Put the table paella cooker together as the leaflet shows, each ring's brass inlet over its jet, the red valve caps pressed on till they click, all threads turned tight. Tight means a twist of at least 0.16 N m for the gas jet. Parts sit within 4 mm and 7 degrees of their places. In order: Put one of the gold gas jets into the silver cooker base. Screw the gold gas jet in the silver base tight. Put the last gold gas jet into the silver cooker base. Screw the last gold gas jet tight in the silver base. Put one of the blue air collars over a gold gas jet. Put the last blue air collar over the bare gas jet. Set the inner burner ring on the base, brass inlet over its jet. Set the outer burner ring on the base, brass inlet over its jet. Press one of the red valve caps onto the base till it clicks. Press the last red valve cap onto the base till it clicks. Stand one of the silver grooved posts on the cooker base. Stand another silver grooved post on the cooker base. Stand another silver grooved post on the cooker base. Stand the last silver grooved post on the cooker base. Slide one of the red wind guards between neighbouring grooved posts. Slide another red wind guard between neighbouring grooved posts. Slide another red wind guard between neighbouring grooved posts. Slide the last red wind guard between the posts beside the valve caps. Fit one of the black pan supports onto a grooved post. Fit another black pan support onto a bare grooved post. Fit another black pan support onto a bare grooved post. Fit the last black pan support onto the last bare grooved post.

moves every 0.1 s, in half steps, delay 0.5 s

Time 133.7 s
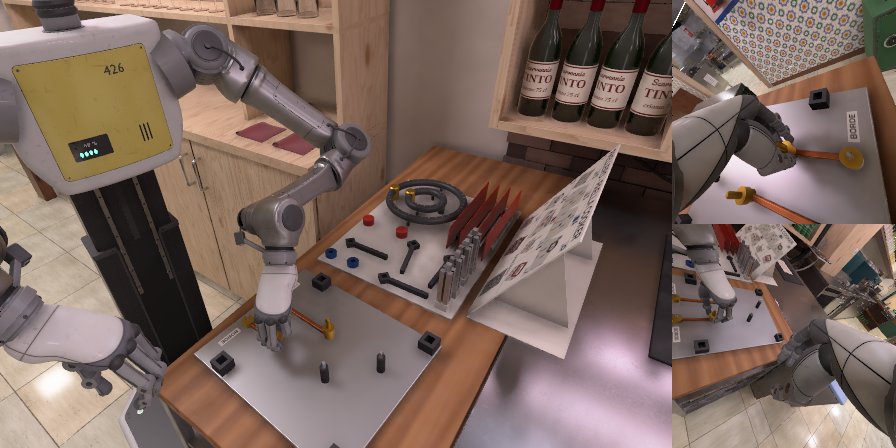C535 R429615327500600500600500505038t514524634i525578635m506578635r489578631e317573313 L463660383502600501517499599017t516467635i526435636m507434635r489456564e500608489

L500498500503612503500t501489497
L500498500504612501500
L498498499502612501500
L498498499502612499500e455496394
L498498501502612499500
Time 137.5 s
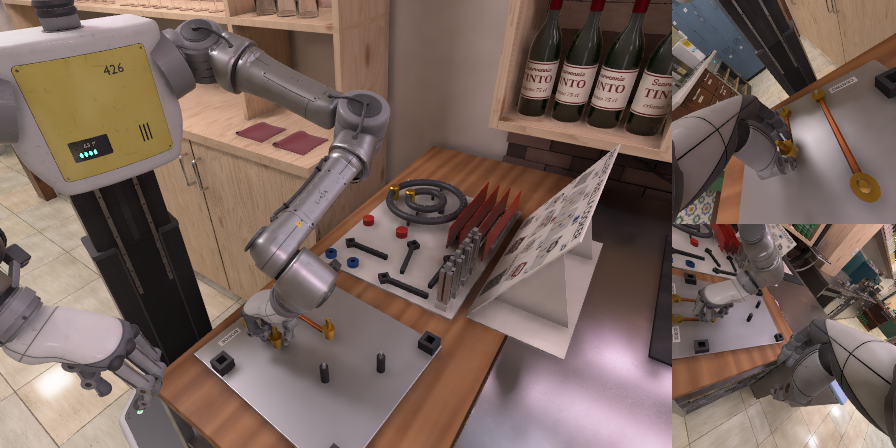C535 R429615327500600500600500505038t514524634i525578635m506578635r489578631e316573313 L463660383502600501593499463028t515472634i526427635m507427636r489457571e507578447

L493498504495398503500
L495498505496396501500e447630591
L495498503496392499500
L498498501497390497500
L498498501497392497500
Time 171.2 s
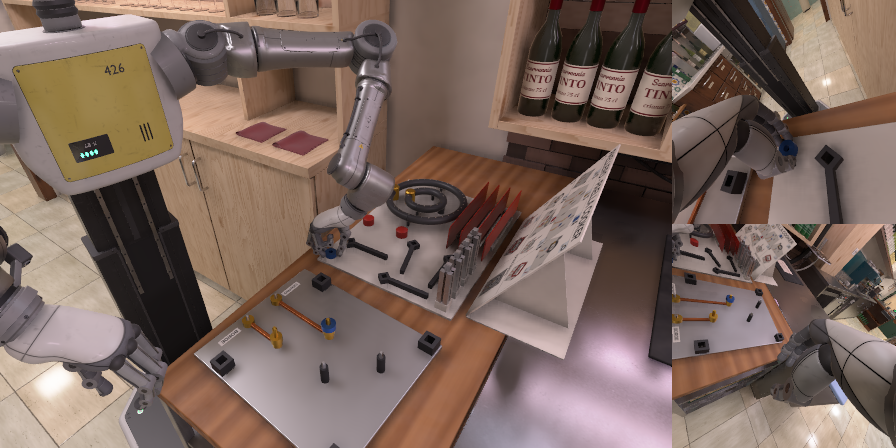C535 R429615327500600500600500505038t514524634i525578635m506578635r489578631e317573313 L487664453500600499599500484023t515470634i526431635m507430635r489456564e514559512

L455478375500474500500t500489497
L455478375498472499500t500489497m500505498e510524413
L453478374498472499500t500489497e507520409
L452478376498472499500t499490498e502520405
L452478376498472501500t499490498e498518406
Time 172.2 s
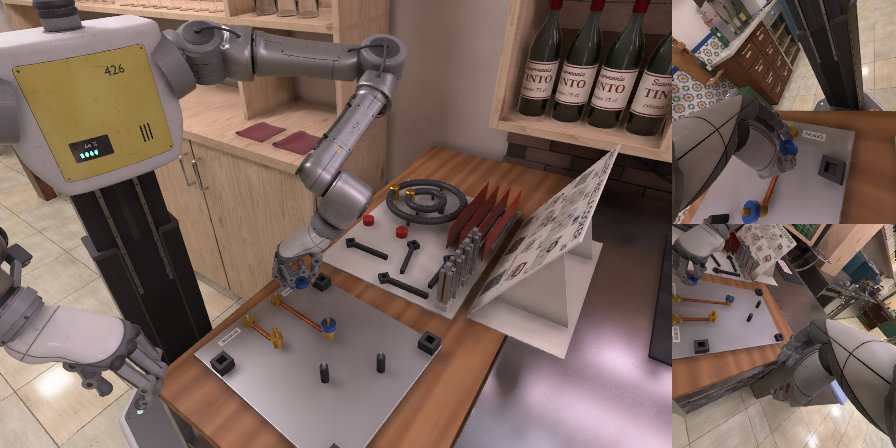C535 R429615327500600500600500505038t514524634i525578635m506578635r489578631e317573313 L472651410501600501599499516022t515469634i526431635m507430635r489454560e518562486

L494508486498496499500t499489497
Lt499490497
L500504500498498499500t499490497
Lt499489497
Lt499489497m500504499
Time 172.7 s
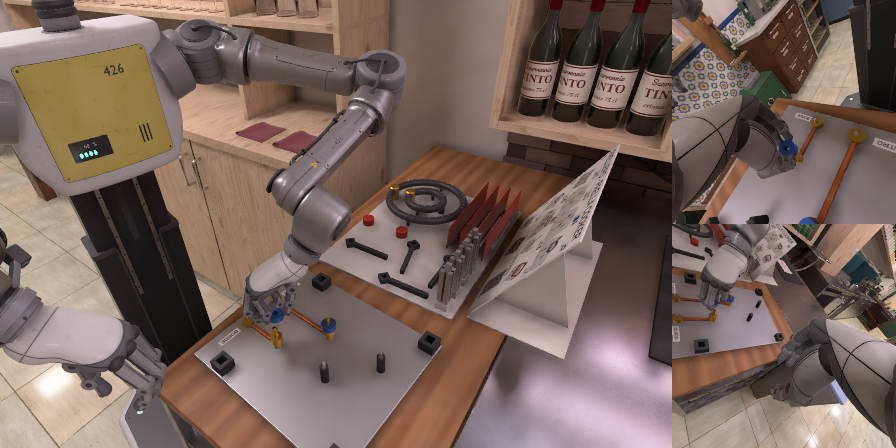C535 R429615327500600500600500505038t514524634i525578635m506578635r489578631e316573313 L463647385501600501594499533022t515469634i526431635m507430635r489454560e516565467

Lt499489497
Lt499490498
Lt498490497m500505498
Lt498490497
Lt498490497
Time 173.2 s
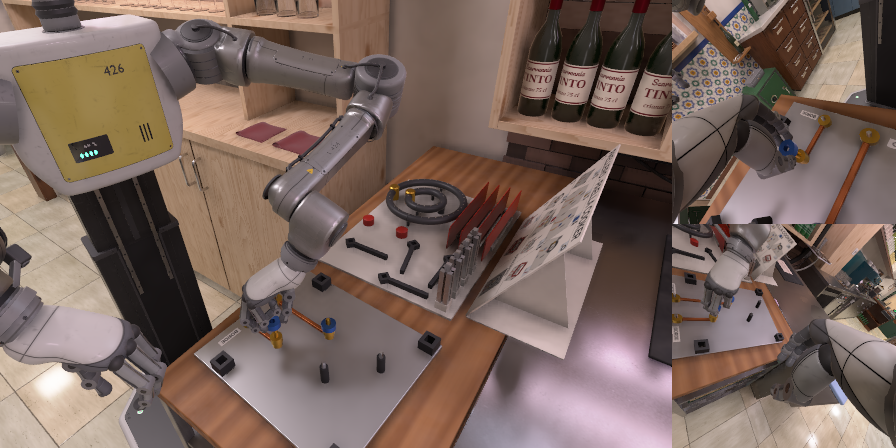C535 R429615327500600500600500505038t514524634i525578635m506578635r489578631e316573313 L463649383501600500593499536022t515469634i526431635m507430635r489454560e516567465

Lt498490498
Lt498490498
Lt498489498
L499500504t498489497
Lt498489497
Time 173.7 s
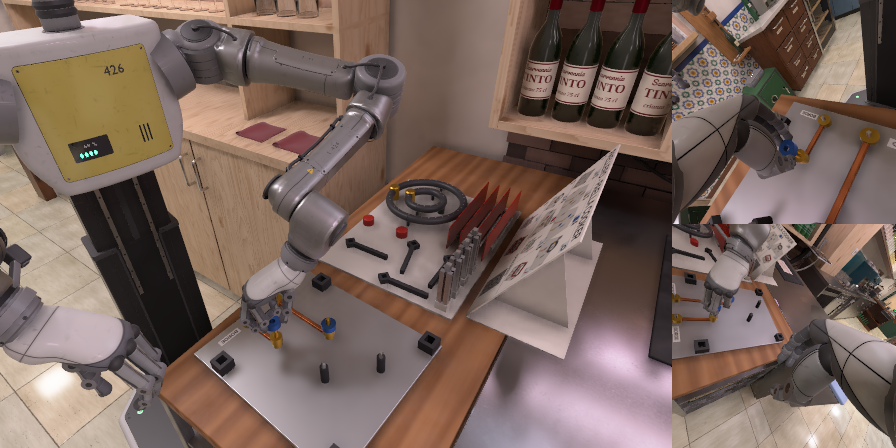C535 R429615327500600500600500505038t514524634i525578635m506578635r489578631e316573313 L463649383501600499593499536022t515469634i526431635m507430635r489454560e516567466

Lt498489497
Lt498490497
Lt498490497
Lt498490497
L499502504t498489497
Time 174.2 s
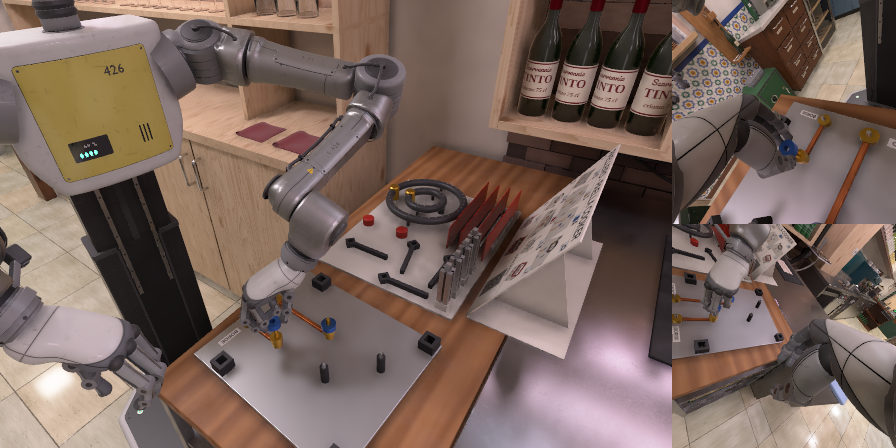C535 R429615327500600500600500505038t514524634i525578635m506578635r489578631e316573313 L463649383501600499593499536022t515469634i526431635m507430635r489454560e516567466

L499506504t498489497
L499510502t498490497
L499510502501500498500t498490497
L499510502t498490497
L499510502t498489497
L499510502t498490497
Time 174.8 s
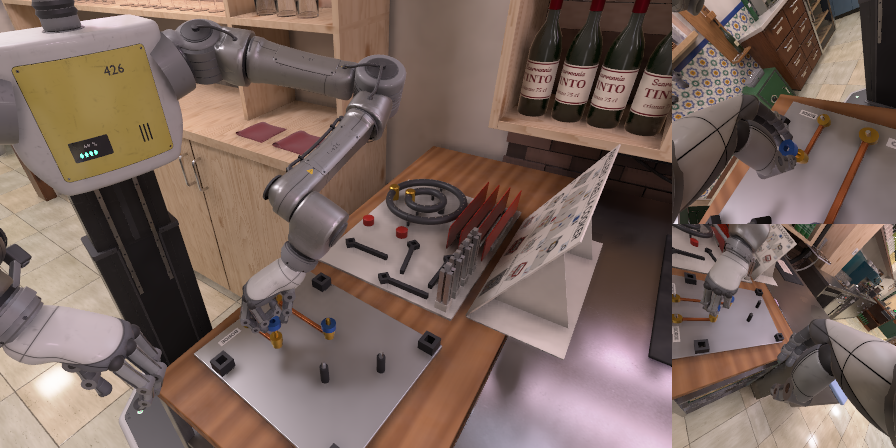C535 R429615327500600500600500505038t514524634i525578635m506578635r489578631e316573313 L463649383501600499593499536022t515469634i526431635m507430635r489454560e516567466

L499510502t497490498
L499508502t497490498
L499508504t497489497
L497508503t497489497
L498510501t497489497
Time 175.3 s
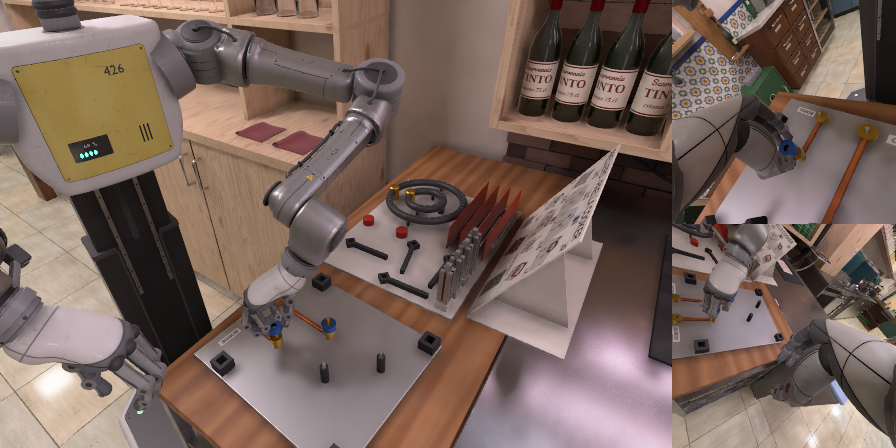C535 R429615327500600500600500505038t514524634i525578635m506578635r489578631e316573313 L463652383502600500593498536022t515469634i526431635m507430635r489454560e516568465

L499510502t497490497
L499508502t497490497
L499508502t497490497
L499506502t497489497
Lt497489497
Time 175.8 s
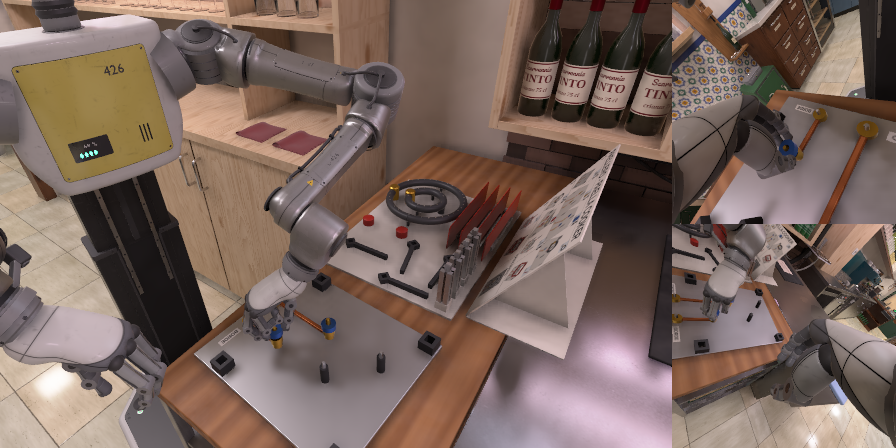C535 R429615327500600500600500505038t514524634i525578635m506578635r489578631e316573313 L463655383502600500593498536022t515469634i526431635m507430635r489454560e515570465

Lt497489497m500504499
Lt497489497
Lt497490497
Lt499496499i500502500m500502500
Lt500501500i500499500m500500499
Lm500499500
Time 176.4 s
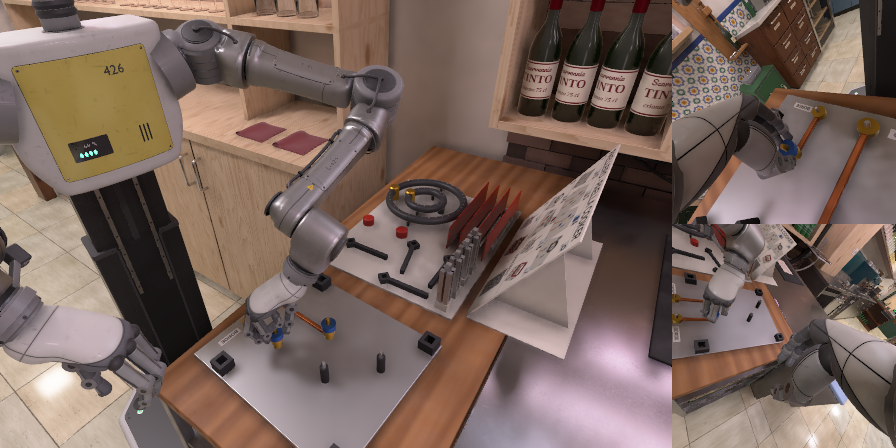C535 R429615327500600500600500505038t514524634i525578635m506578635r489578631e316573313 L463657383502600500593498536022t515469634i526431635m507431635r489454560e515572465

Lt500501500i500499500
Li500499500m500499500
Lt500502500i500498500m500498500
Lt499505500i500494500m500494500r500501502
Lm500495500r500501505
Lt500502500i500496500r500501506
Lt500501500r500501506
L499486504i500499500r500501505e502488494
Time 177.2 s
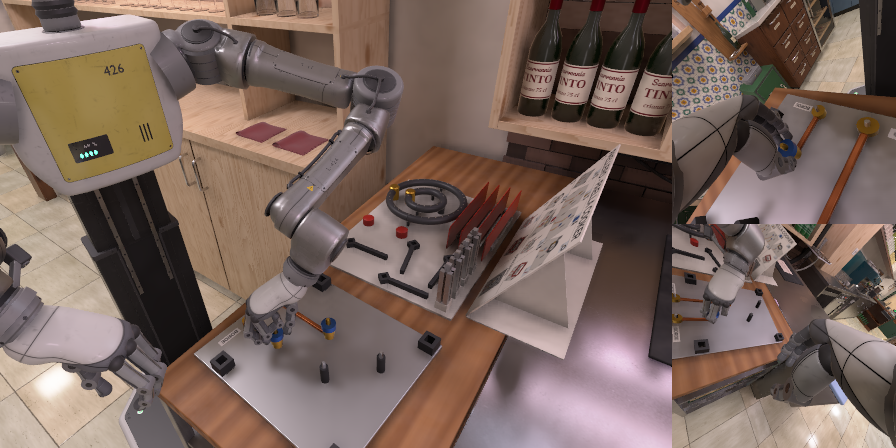C535 R429615327500600500600500505038t514524634i525578635m506578635r489578631e316573313 L463657383502600500593498536026t515471634i526430635m507429635r489454560e515572465

L499468504r500501504
L499462502r500501503
L498468501
L498480501
L499486502
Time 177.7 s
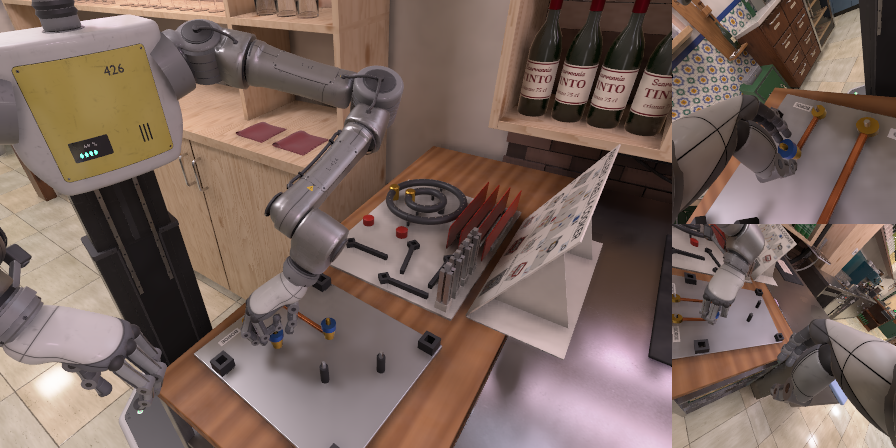C535 R429615327500600500600500505038t514524634i525578635m506578635r489578631e316573313 L463657383502600500593498536036t514475634i526424635m507423635r489455566e515572465

L499492502
L499494502
hold
hold
hold
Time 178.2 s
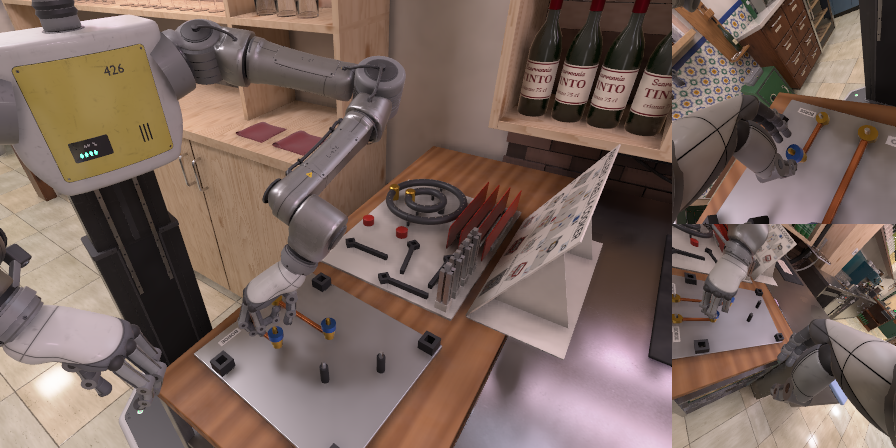C535 R429615327500600500600500505038t514524634i525578635m506578635r489578631e316573313 L463651383502600500593498536036t514476634i526423635m507423635r489457571e516567465

Li500498500
Lt498510502i500485500m500493501r500500503
Lt495531500i500464494m500475498r498494522
Lt493552489i499449484m500453490r497462547
Lt494549481i499456481m499449482r497423542
Lt496532483m499461480r501413514
Li500486489r502442492
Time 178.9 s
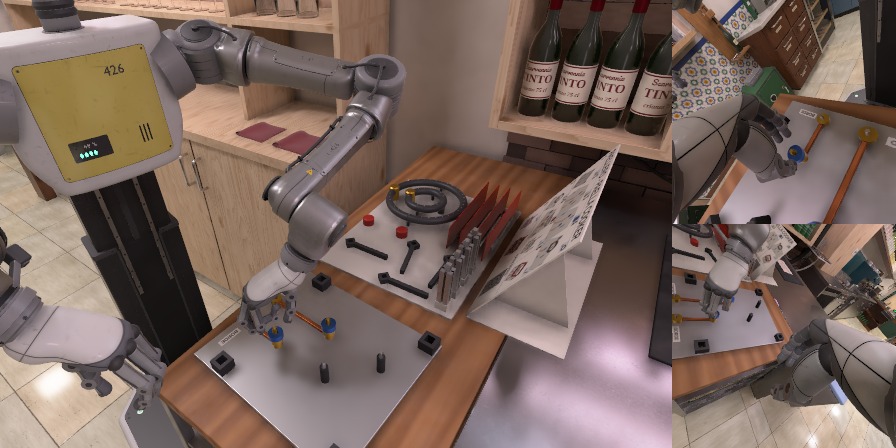C535 R429615327500600500600500505038t514524634i525578635m506578635r489578631e316573313 L463649383502600500593498536037t514476634i526423635m507423635r489457571e516567465

Lt499512491i500493494m500492493r502476490
Lr501490493
Lt500502497
Lr500496497
hold
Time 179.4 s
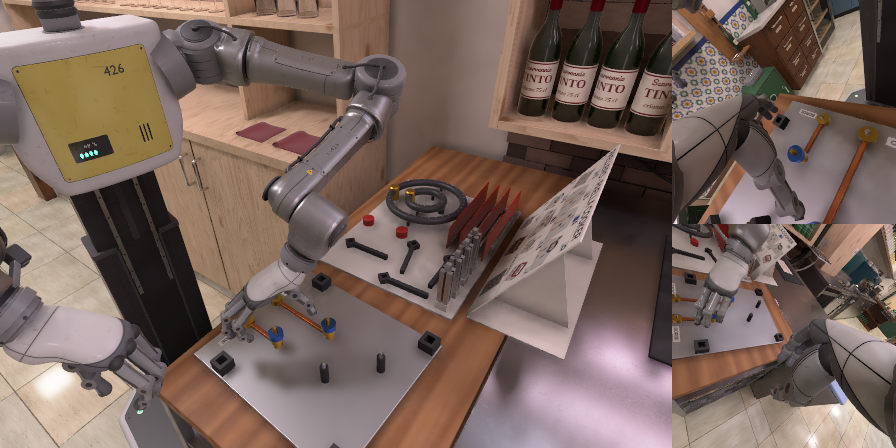C535 R429615327500600500600500505038t514524634i525578635m506578635r489578631e316573313 L463649383502600500593498536104t507526625i525364617m507365619r487385622e516567465

L500494506i500503503m500502503r500502502
L510484517500496500500t500496503i500506506m500506506r500506506
L525476536500492500500t501492506i500509509m500509509r500509509
L546484565499486502500t501491509i500510509m500511509r500511509
L562494590499480502500t500492507i500501500m500501500r500506505e512472603
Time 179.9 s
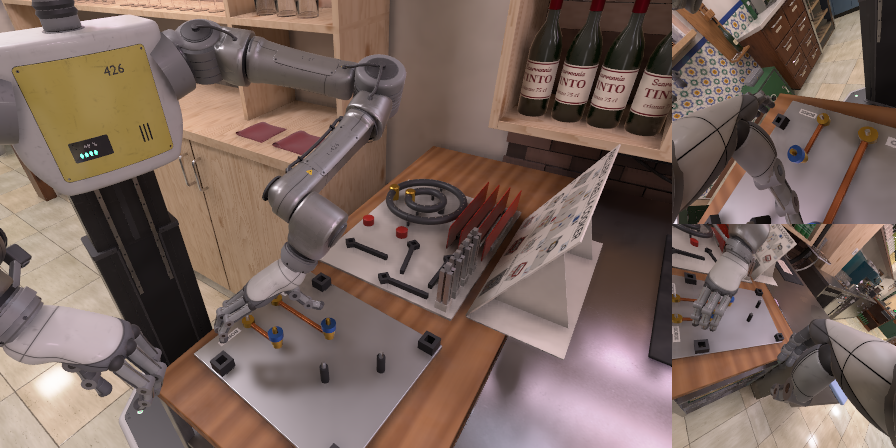C535 R429615327500600500600500505038t514524634i525578635m506578635r489578631e316573313 L463649383502600500593498536104t506539615i525357612m506357612r489357608e516567465

L575502609502476501500t500495502i500504502m500503501r500505504e506468616
L580502614502476501500t500501500i500503503m500502502r500501501e498464622
L580504614502476501500t500497502i500504504m500504504r500502502e489468618
L580504612500476500500m500501502e482462613
L580504612502476501500t500497502i500502501m500501500e477462604
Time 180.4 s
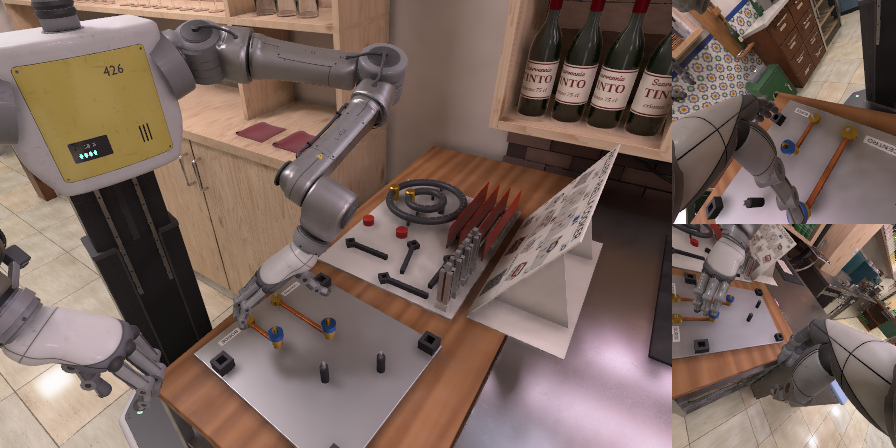C535 R429615327500600500600500505038t514524634i525578635m506578635r489578631e316573313 L470646392501600500591499542104t506531623i525368622m506368622r489368618e518563475

L580502612502474501500t500501499i500502501m500502501e471456596
L580502612502474501500t500501499m500501500
L580502612500476500500t499499500i500503501m500502501
L580504612500476500500t500500499i500500501m500501501
L580502612502476501500t500500499i500499500
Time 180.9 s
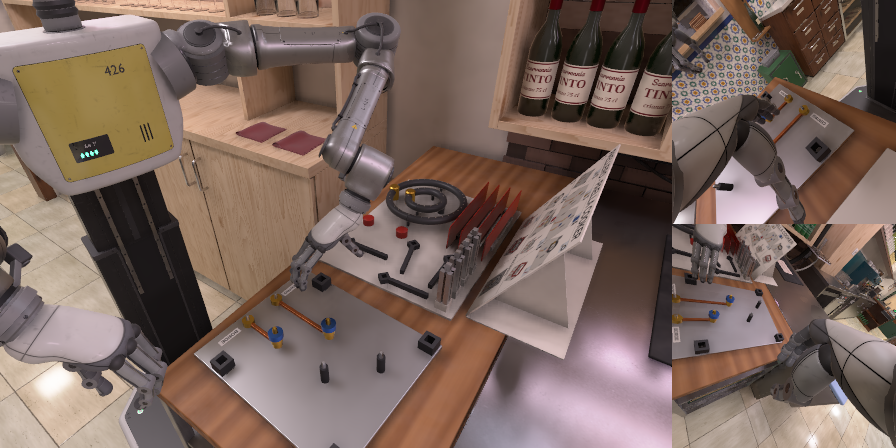C535 R429615327500600500600500505038t514524634i525578635m506578635r489578631e316573313 L490647421501600500579499561104t507526626i525371624m506370624r489371621e516554506

L580502612502474501500t500501500
L580502612502476501500
L580504612502476501500
L580502614502476501500e484484518
L578502612502474499500e490490512
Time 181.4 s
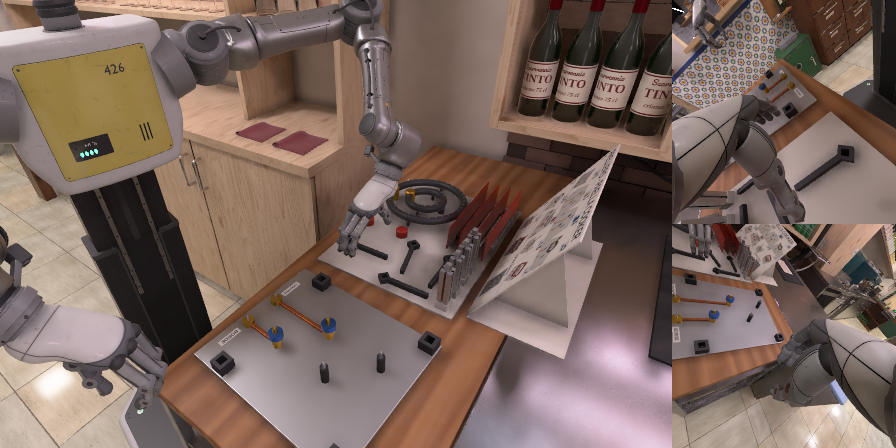C535 R429615327500600500600500505038t514524634i525578635m506578635r489578631e316573313 L511648449500600499564500577104t507524626i525373626m506372625r489371622e508543529

L579502610502474499500
L575502609502476501500
L569502601500478500500
L556504582501482498500
L541506560502486499500
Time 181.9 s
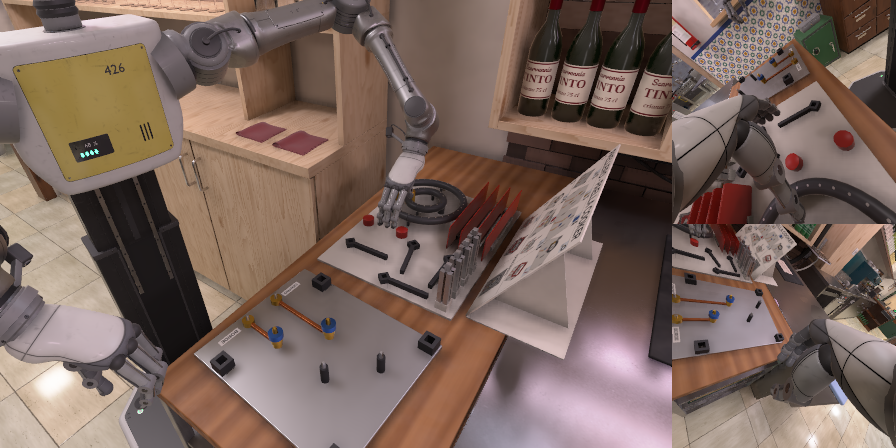C535 R429615327500600500600500505038t514524634i525578635m506578635r489578631e317573313 L532649478500600500545500589104t507526626i525372625m506372625r489371622e501537539

L525508536
L512508518502496501500
L502506507
L498504501
L496502501
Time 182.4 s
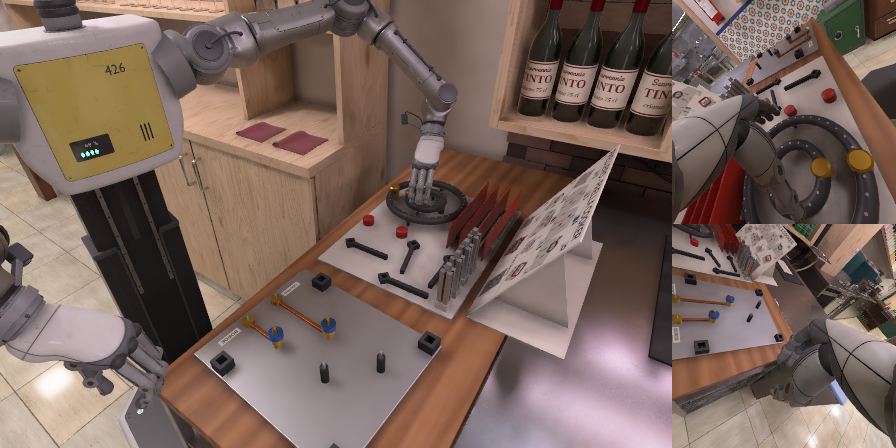C535 R429615327500600500600500505038t514524634i525578635m506578635r489578631e317573313 L550650503500600499528501596104t507526626i525372625m506372625r489371622e500539541

hold
hold
hold
hold
hold
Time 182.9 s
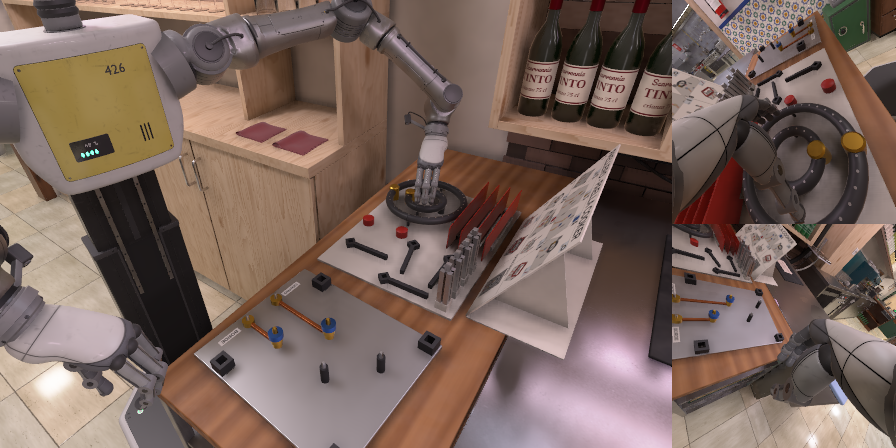C535 R429615327500600500600500505038t514524634i525578635m506578635r489578631e316573313 L552652507499600500525500597104t507526626i525372625m506372625r489371622e501543540

L497496497
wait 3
L496512499
L496526499
L496532499
L498528499e499532502
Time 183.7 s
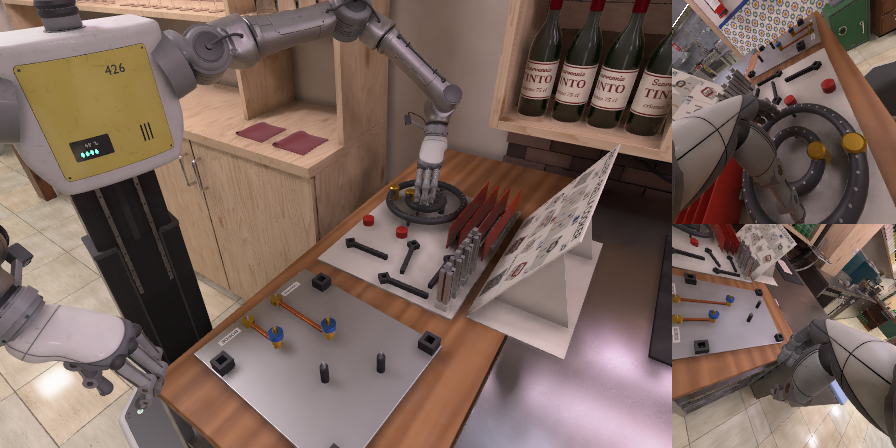C535 R429615327500600500600500505038t514524634i525578635m506578635r489578631e317573313 L552652506499600501525500597104t507526626i525372625m506372625r489371622e501543540

L496522499e499530504
L496514501e499522504
L496506499e502514501
L498500501e499510504
hold
hold
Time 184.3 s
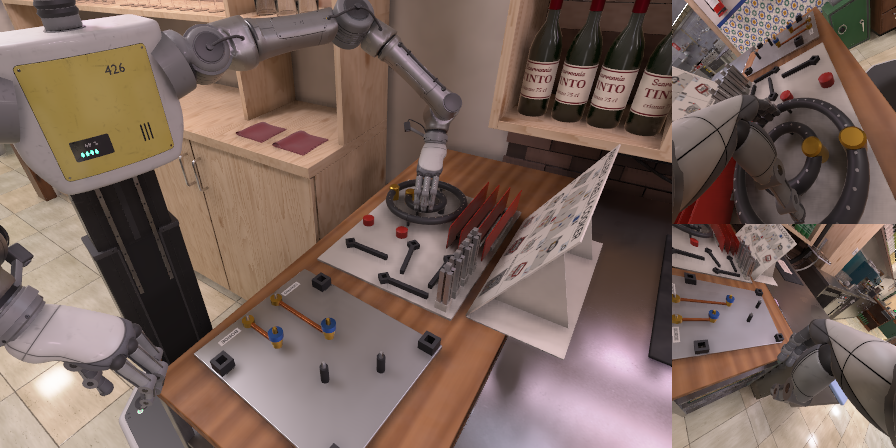C535 R429615327500600500600500505038t514524634i525578635m506578635r489578631e317573313 L552658506499600500525500597104t507526626i525372625m506372625r489371622e502548540

hold
Lt500500499i500503501m500501501r500503502
Lt501497501i500506504m500504504r500506504
Lt501496501m500505504
Lt501495501i500504503m500505504r500505504
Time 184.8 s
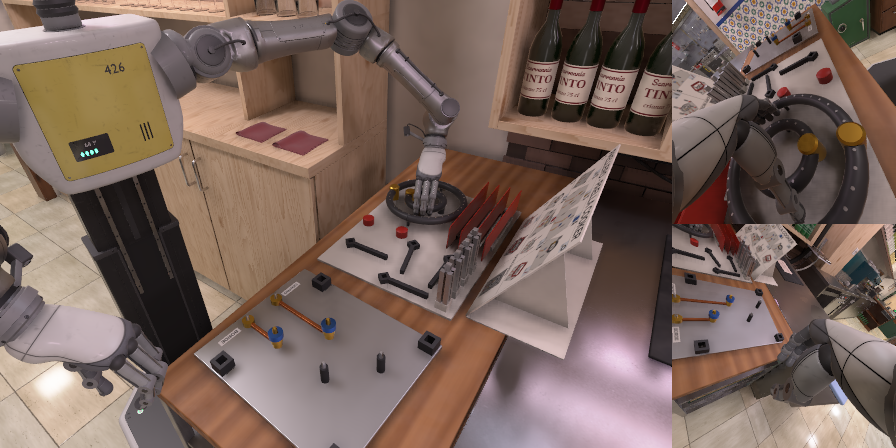C535 R429615327500600500600500505038t514524634i525578635m506578635r489578631e316573313 L552661506499600501525500597104t507526626i525372625m506372625r489371622e501551541

Li500505503m500506503r500505503
Lt500496501i500505503m500506503r500506503
Lt500496503i500505503m500506503r500506503
Lt500496503i500504503m500505503r500505503
Lt500495503i500504503m500502501r500504502
Lt500500499i500506502m500499499r500505501
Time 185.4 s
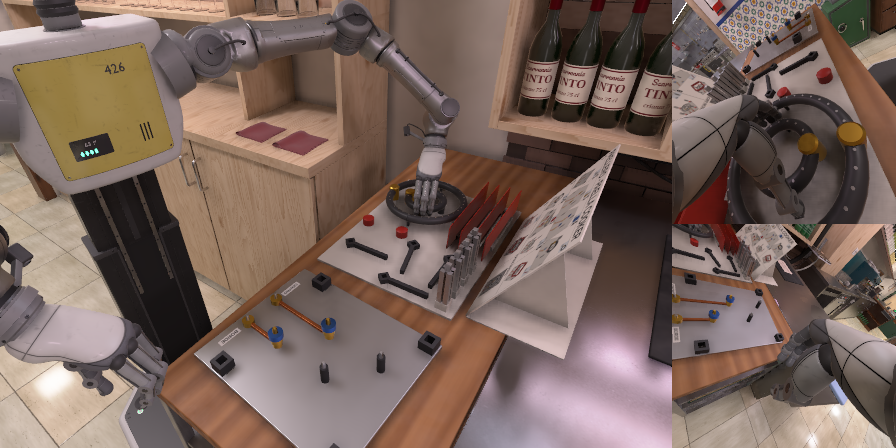C535 R429615327500600500600500505038t514524634i525578635m506578635r489578631e317573313 L552661506499600501525500597104t507522627i525378629m506377630r489377626e501551541

Lt500497501i500503501m500502500r500505501
Lt500486503i500507502m500506501r499500500
Lt500474506i499512504m500509502r500504501
Lt500467505i499518504m500510502r500506501
Lt500469504m500511501r500504501
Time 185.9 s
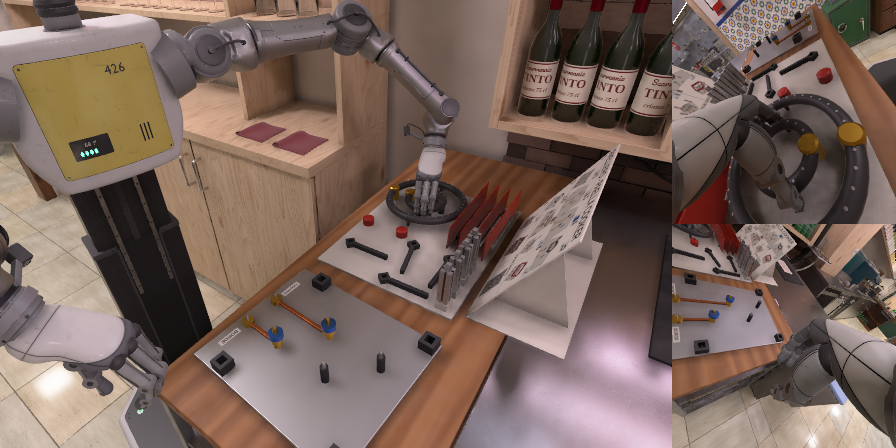C535 R429615327500600500600500505038t514524634i525578635m506578635r489578631e317573313 L552661506499600501525500597104t508518630i525384634m506383634r489386631e501551541

Lt500469504m500511501r500507502
L496500499498500499500t500470504
Lt500470503r501504501
Lt500470503r501506501
L496496499t500470503r501505501
